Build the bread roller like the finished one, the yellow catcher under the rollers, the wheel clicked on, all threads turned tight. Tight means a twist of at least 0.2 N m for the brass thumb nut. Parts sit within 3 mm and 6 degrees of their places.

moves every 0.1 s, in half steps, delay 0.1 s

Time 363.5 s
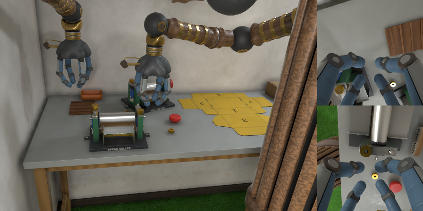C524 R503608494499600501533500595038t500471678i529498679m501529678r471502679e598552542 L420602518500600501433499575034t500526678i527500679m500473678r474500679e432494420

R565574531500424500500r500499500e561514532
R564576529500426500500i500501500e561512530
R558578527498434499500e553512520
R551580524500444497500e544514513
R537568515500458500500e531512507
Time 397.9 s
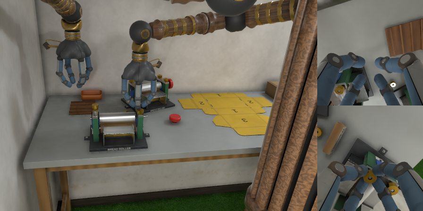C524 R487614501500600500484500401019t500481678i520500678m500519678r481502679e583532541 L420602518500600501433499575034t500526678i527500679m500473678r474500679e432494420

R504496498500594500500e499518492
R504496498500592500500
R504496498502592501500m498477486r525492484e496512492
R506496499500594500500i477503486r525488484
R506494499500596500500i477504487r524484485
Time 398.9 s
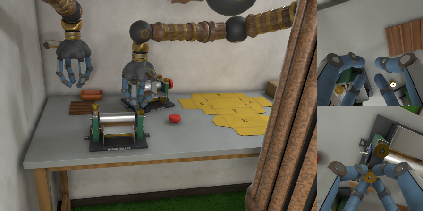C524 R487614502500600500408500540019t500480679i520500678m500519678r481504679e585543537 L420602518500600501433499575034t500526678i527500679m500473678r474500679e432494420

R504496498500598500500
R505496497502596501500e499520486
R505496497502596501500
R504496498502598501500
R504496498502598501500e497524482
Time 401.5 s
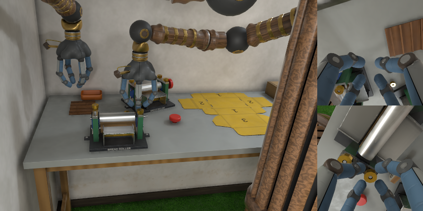C524 R487614501500600501468499595034t500474679i527500679m500527679r473501679e586549535 L420602518500600501433499575034t500526678i527500679m500473678r474500679e432494420

R504498498498404499500
R503498500498402499500e491472508
R503498500500402500500
R501496498500402500500e492472506
R501498498498402499500
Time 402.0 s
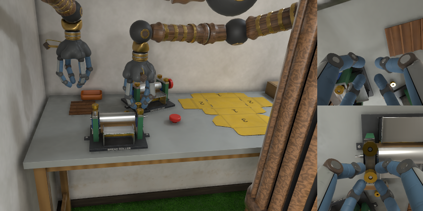C524 R487614501500600501408500540034t500474679i527500679m500527678r473501679e585541538 L420602518500600501433499575034t500526678i527500679m500473678r474500679e432494420

R501498498498402499500
R504498498500402500500e492478504
R503496500500404500500
R503498500500406500500e490476502
R503498497500408500500
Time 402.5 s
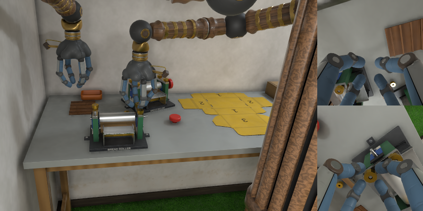C524 R487614501500600500413501450034t500474679i527500679m500527678r473500679e584535540 L420602518500600501433499575034t500526678i527500679m500473678r474500679e432494420

R504498498500408500500
R504498498500406500500e490472502
R503498500500406500500e487464503
R503496500500408500500
R504498498500408500500e491484498
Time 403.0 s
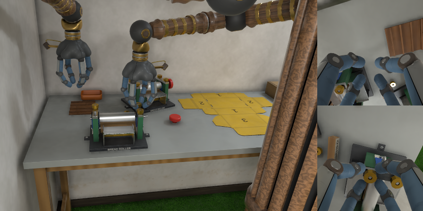C524 R487614501500600501484501401034t500474679i527500679m500527678r473500679e582528541 L420602518500600501433499575034t500526678i527500679m500473678r474500679e432494420

R503498500500406500500
R501496498500406500500
R504498498500406500500e488488495
R504498498500406500500
R503498500500408500500
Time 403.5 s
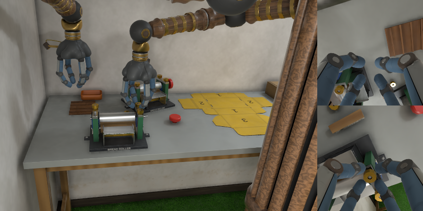C524 R487614501500600501567500426033t500474679i527500679m500527678r473500679e582524542 L420602518500600501433499575034t500526678i527500679m500473678r474500679e432494420

R503498500500408500500e491490495
R501498498500406500500
R503498500500406500500e491490495
R504498498500408500500e490478497
R503496500500426500500
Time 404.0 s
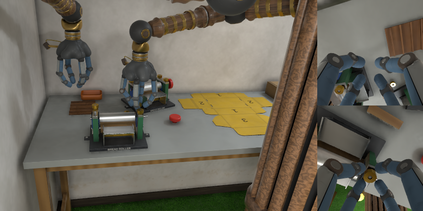C524 R487614501500600501599500515033t500474679i527500679m500527678r474500679e580520542 L420602518500600501433499575034t500526678i527500679m500473678r474500679e432494420

R503498500500462500500
hold
hold
hold
Rt500505500i496500500m500496500r505500500
hold
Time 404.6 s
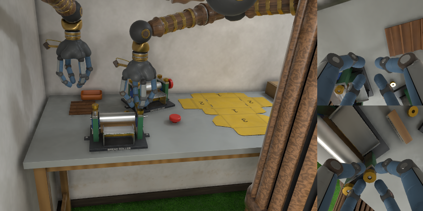C524 R487614501500600501595500531033t500474679i527500679m500526678r474500679e580520542 L420602518500600501433499575034t500526678i527500679m500473678r474500679e432494420

R503498497500506500500t500506500i495500500r505500500e494496495
R504498498500516500500t500501499i495500500m500496500r506500499
R503498500500546500500t500500499i495500500m500496500
R503498500500578500500i500500499m500496500r500499499
R503498500500592500500t500504498i495501497m500497498r505499497
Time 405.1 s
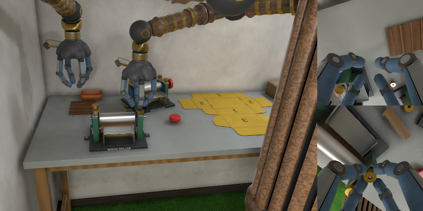C524 R487614501500600500600500506025t500477679i522499680m500522679r479501680e580520542 L420602518500600501433499575034t500526678i527500679m500473678r474500679e432494420

R503498500502594501500t500511494i484501491m500487492r517498491
R503498500502594501500t500518491i475500486m500478486r526499485
R503498500502594501500t500519489i473500483m499474483r530499481
R503496500500594500500t500518490m499475484r529498482e498512493
R503496500500594500500i474500484
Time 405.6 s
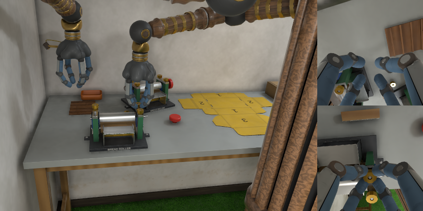C524 R487614501500600501567500426019t500481678i519500678m501519677r481502678e582525542 L420602518500600501433499575034t500526678i527500679m500473678r474500679e432494420

R503496500502594501500m498475484e495508493
R504496498502594501500
R503496500500594500500
R503496500500594500500e498514493
R503496500500594500500
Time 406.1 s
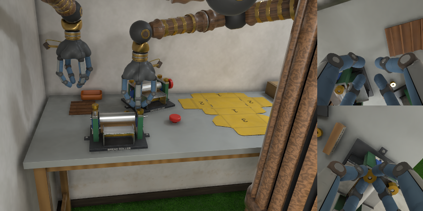C524 R487614501500600500483500401019t500481678i519500678m501519677r481502678e582529541 L420602518500600501433499575034t500526678i527500679m500473678r474500679e432494420

R504496498500594500500
R504496498500596500500e496512492
R504496498502594501500
R504496498502594501500
R504496498500594500500e498518490
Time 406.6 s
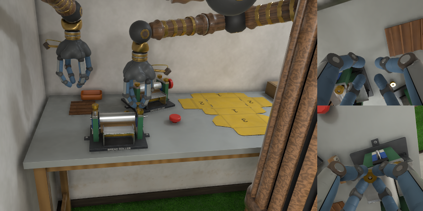C524 R487614501500600501412501452019t500481678i519500678m501519677r481502678e583534540 L420602518500600501433499575034t500526678i527500679m500473678r474500679e432494420

R503496500500594500500i474501484m497475484r529496482
R504496498500594500500
R504496498500594503500e501518493
R504496498500594503500
R504496498500596500500
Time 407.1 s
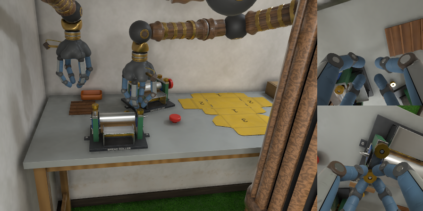C524 R487614501500600501408500539019t500481678i519500678m500519677r481501678e585539539 L420602518500600501433499575034t500526678i527500679m500473678r474500679e432494420

R504496498500598500500e497520487
R504496498502598501500
R504494498502598501500e500520487
R504494498500598500500
R504496498500600500500m496475484e499522486
